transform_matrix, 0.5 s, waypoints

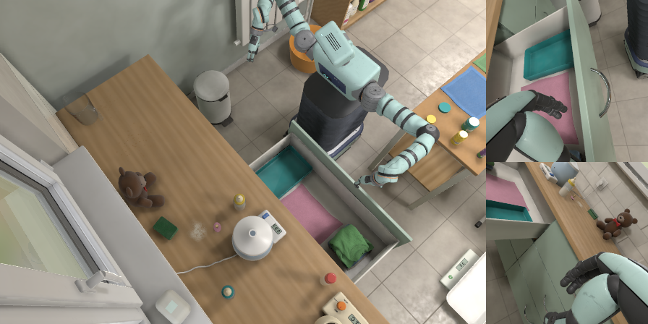R 416 -312 409, 0 0 -100, 92 40 0, 36, tips 13 15 104, 17 64 105, 3 64 106. L 440 510 301, -24 34 -91, -52 75 42, 81, tips 13 11 103, 18 -89 104, 3 -90 105. Base. Camera 1198 545 1883, -24 -29 -93, -76 65 -1
right matrix: -0.396 0.918 0.000 0.416 0.918 0.396 -0.002 -0.312 -0.002 -0.001 -1.000 0.409; gripper: 0.036; thumb: 0.013 0.015 0.104; index: 0.017 0.064 0.105; middle: 0.003 0.064 0.106
left matrix: -0.821 -0.519 -0.238 0.440 -0.571 0.746 0.344 0.510 -0.001 0.418 -0.909 0.301; gripper: 0.081; thumb: 0.013 0.011 0.103; index: 0.018 -0.089 0.104; middle: 0.003 -0.090 0.105
base: 0.000 0.000 0.000

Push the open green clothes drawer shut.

right matrix: -0.396 0.918 -0.001 0.416 0.918 0.396 -0.003 -0.312 -0.002 -0.002 -1.000 0.409; index: 0.018 0.064 0.105
left matrix: -0.788 -0.565 -0.244 0.367 -0.615 0.723 0.314 0.548 -0.001 0.397 -0.918 0.283; gripper: 0.080; thumb: 0.013 0.010 0.103; middle: 0.004 -0.090 0.105
